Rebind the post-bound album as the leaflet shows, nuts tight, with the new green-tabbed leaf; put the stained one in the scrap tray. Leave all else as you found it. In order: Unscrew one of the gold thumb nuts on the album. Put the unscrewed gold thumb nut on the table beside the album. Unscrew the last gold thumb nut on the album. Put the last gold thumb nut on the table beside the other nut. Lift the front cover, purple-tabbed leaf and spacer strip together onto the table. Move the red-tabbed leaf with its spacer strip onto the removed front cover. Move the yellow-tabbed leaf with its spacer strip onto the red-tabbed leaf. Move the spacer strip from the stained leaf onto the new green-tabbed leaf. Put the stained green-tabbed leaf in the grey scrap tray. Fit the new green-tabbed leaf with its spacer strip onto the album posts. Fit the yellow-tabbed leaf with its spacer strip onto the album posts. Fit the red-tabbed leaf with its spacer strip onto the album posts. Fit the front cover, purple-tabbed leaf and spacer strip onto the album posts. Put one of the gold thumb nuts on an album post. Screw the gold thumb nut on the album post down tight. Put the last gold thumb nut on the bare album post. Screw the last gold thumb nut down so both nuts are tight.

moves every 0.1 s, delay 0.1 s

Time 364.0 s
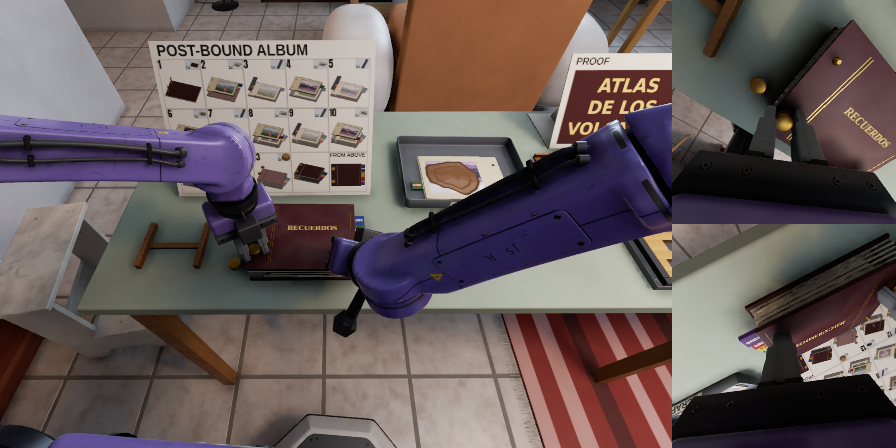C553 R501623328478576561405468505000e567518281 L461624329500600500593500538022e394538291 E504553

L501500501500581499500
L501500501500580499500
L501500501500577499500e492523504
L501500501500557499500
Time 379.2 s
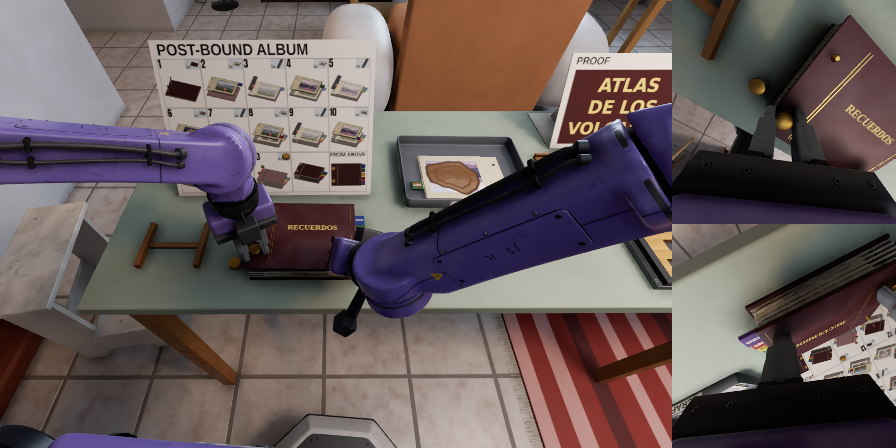C553 R501623328478576561405468505000e567518281 L461624329500600500594500534023e394539291 E504553

L500500500500578499500e488525504
L500500500500579499500
L500500500500575499500
L500500500500556499500
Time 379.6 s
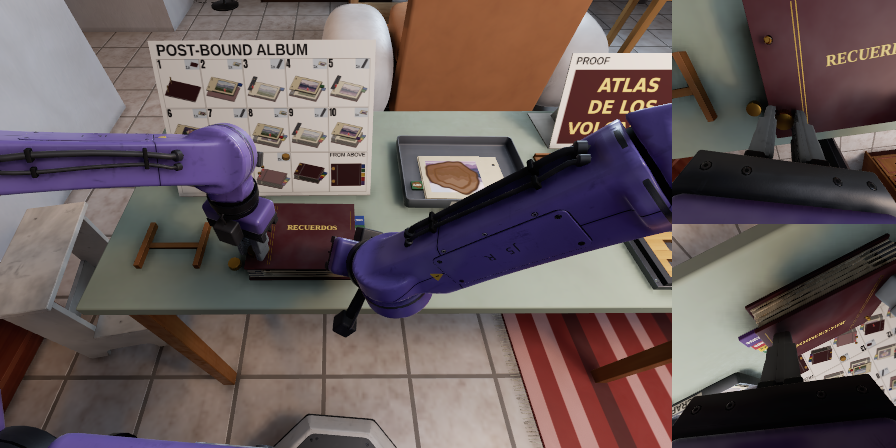C553 R501623328478576561405468505000e567518281 L461624329500600500589500455023e390546292 E504553

L500500500500534500500
hold
hold
hold
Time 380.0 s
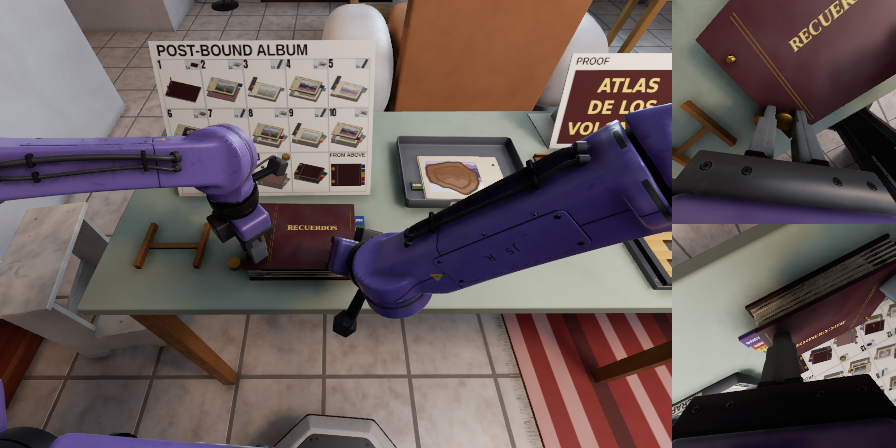C553 R501623328478576561405468505000e567518281 L461625329500600500566500425023e388550293 E504553

hold
L500500500500500500515
L500500500500500500510
L500500500500496500500
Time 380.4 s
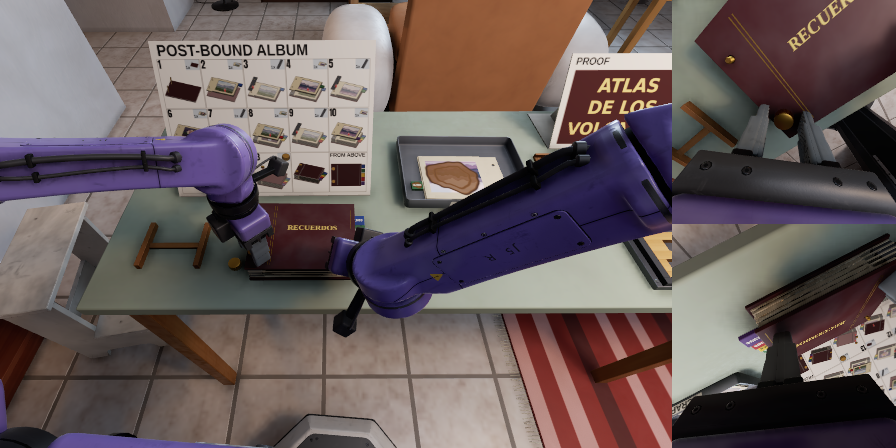C553 R501623328478576561405468505000e566518281 L461625329500600500565500424038e388550293 E504553

L500500501500477500500e502497500
L500501501499455500500
L500500501500436500500
L500500500500427500500e508481497
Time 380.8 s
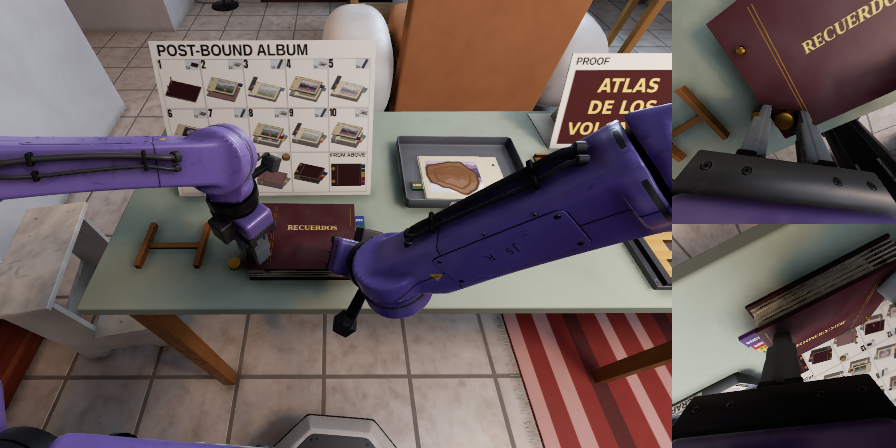C553 R501623328478576561405468505000e566518281 L461625329500600500582500443033e389549293 E504553

L500500500500423500500
L500500500500422500500
L500500501500421500500e512477496
L500500501500421500500
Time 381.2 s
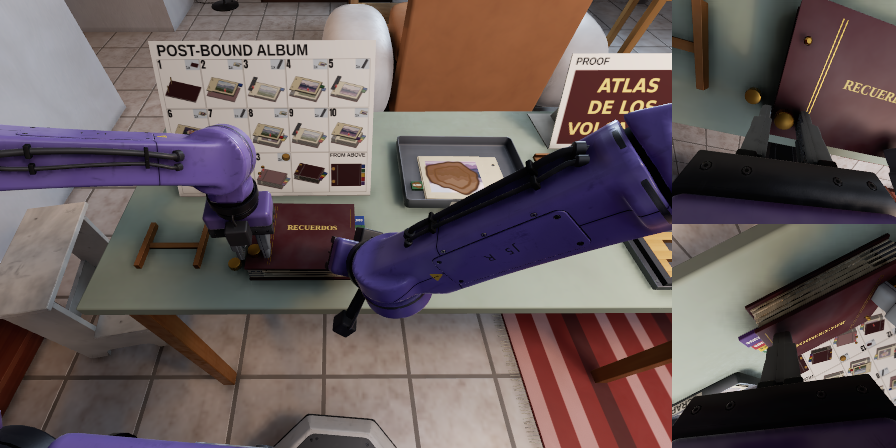C553 R501623328478576561405468505000e566518281 L461625329500600500598500518033e391543292 E504553

L500500501500421500500
L500500500500422500500
L500500500500422500500e521472493
L500500500499422500500
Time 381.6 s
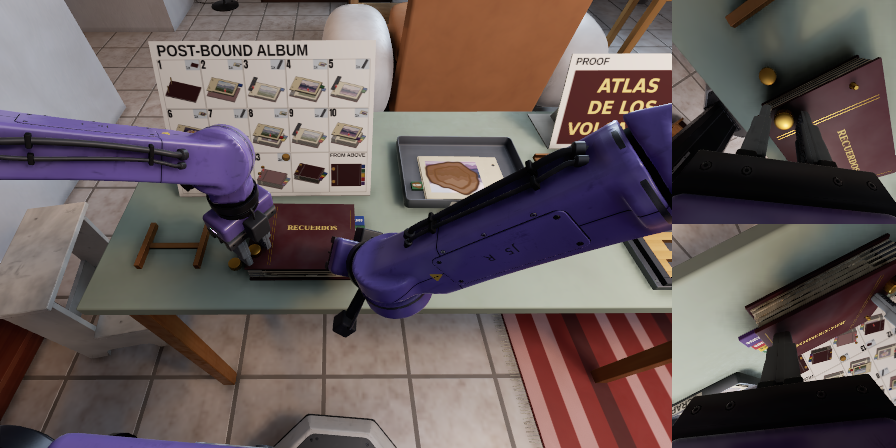C553 R501623328478576561405468505000e566518281 L461625329500600500554500584033e396535290 E504553

L500500501500421500500e525473492
L500500501500421500500
L500500501500421500500
L500500501500421500500e534472489
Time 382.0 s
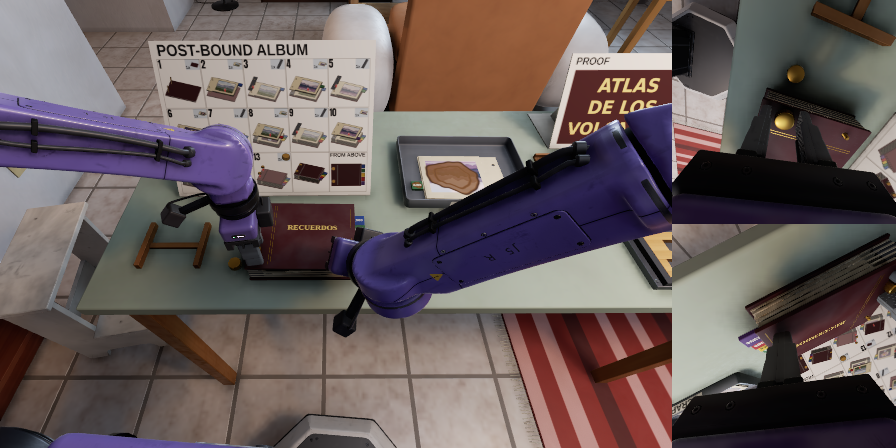C553 R501623328478576561405468505000e566518281 L462625329500600500476500597033e403526288 E504553

L500499501500421500500
L500499501500421500500
L500499501500422500500
L500500501500422500500e541479488
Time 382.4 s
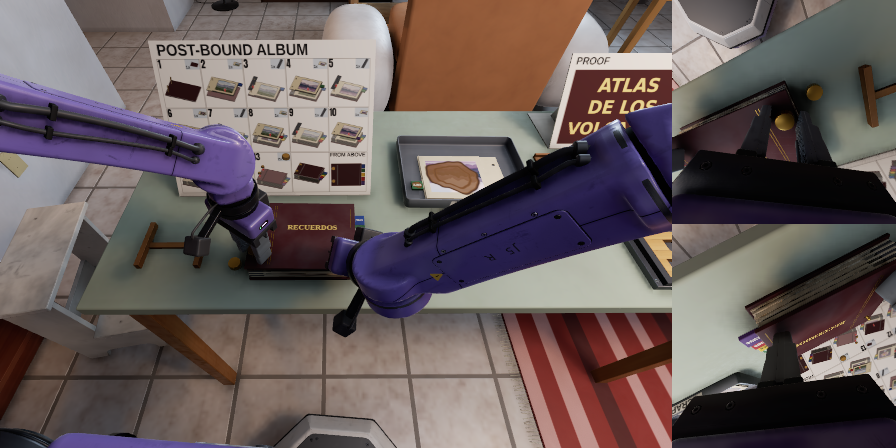C553 R501623328478576561405468505000e567518281 L462624329500600500413500549033e414517284 E504553

L500500501500422500500
L500500501500422500500
L500500501500421500500
L500500501500421500500
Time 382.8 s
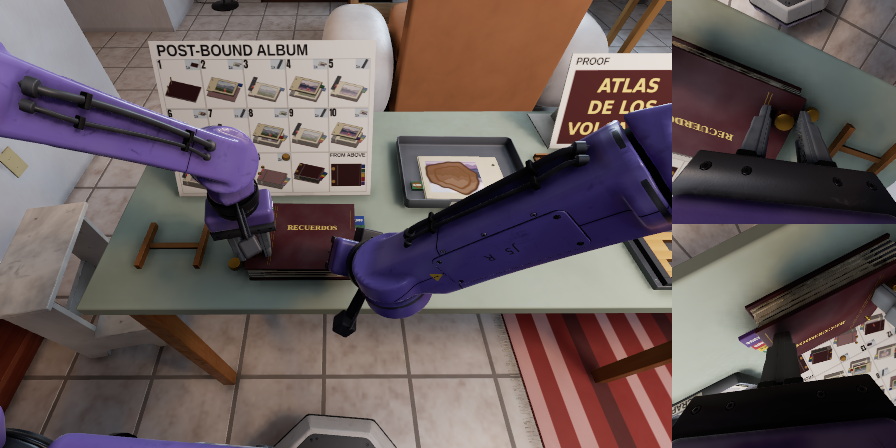C553 R501623328478576561405468505000e566518281 L462625329500600500405500470033e427511280 E504553

L499500501500421500500e541493487
L499500501500424500500
L500500501500437500500
L500500501500454500500
